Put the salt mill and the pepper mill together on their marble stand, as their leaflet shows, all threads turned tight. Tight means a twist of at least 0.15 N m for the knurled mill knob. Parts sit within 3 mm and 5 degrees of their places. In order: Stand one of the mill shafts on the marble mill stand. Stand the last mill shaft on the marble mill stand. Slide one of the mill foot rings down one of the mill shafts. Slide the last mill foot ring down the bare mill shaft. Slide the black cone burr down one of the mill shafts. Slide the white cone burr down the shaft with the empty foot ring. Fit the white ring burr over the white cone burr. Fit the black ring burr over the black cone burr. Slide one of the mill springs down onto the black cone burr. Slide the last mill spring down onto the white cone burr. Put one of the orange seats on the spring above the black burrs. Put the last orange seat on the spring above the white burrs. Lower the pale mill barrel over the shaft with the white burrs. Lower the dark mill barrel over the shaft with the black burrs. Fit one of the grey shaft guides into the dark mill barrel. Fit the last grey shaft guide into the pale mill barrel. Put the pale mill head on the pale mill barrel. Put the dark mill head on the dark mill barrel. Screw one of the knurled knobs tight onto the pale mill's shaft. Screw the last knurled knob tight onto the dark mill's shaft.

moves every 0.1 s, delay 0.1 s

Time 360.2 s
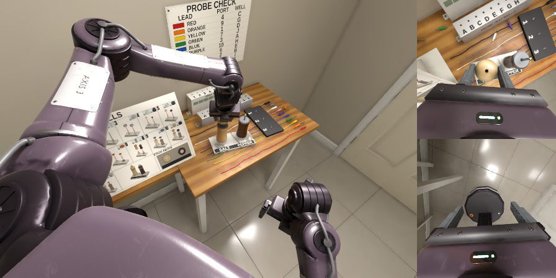C550 R556652288500600500583500445110e549629203 L516633389503589545600500494051e449540338 E533549

L500509498
L500505498500500500510
hold
hold
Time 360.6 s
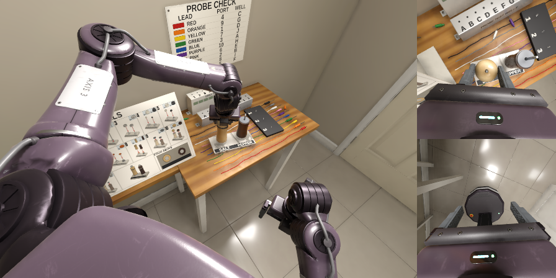C550 R556652288500600500583500445110e549629203 L516636389503589545600500494051e450542338 E533549

hold
hold
hold
L500494495
L500488490
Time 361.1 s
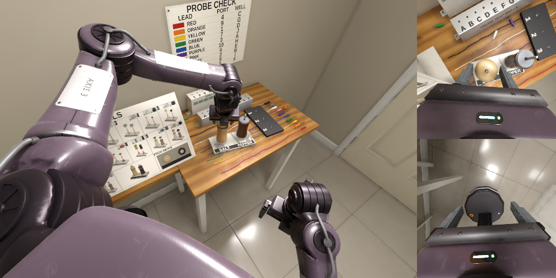C550 R556652288500600500583500445110e549629203 L516636388503589545600500494061e450541338 E533549

L499478484
L497469479500501500500
L495460480500502500500e487482494
L493456484500502500500e485480492
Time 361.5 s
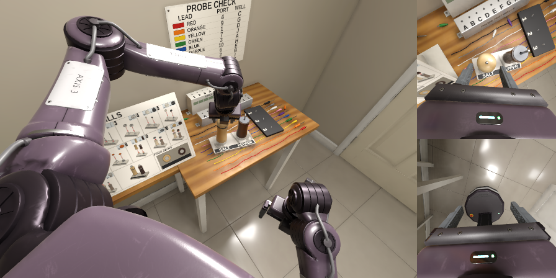C550 R555652288500600500583500445110e549629203 L515625381504589545600500493061e444535336 E533549

L492453488499503500500e485483492
L492453490499504500500e484484491
L492457492500503500500e487483491
L493464492500503501500e492480490
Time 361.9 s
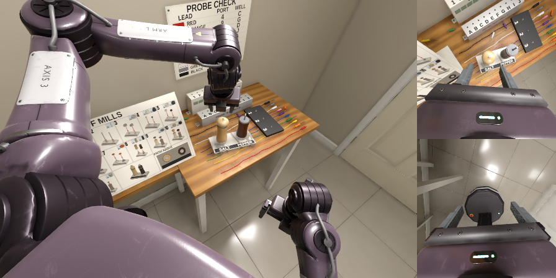C550 R556652288500600500583500445110e549628203 L512605377506589545599499488061e436527332 E533549

L496472494e496484492
L497480495500501500500e497491495
L499488497500501500500e499494497
L499494498e501495498
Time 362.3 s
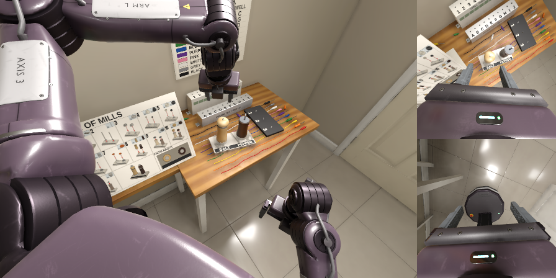C550 R556652288500600500583500445110e549629204 L510594375507589545599499485061e434522329 E533549

Le502496499
L500498498
hold
hold
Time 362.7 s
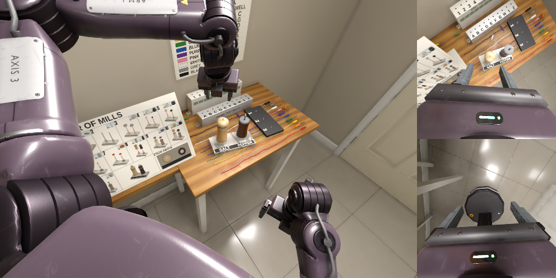C550 R556652288500600500583500445110e549629203 L509593375507589545599500485061e434521329 E533549

hold
B499503506
B496508516
B494514527
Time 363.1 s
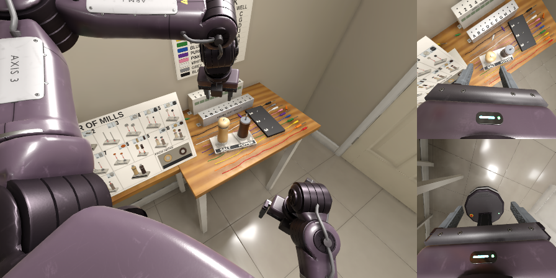C550 R555652288500600500583500445110e548629204 L509593375507589545599500485061e432521329 E533549

B491520537
B488525547
B486530555
B485533562
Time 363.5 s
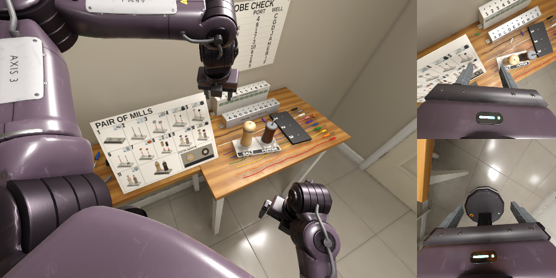C550 R555652288500600500583500445110e549629203 L509593375507589545599500485061e433521329 E533549

B483536568
B481538573
B480539576
B480539577
